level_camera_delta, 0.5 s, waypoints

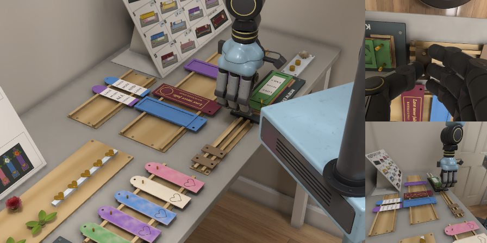R 137 774 1119, 0 100 0, -54 0 -84, 3, tips 0 -15 176, 30 11 178, 0 11 178, -30 11 179. Camera 853, 0 60 80, 100 1 0

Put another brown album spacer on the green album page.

R541505563500500500497t500508497i500497499m500496498r500496498
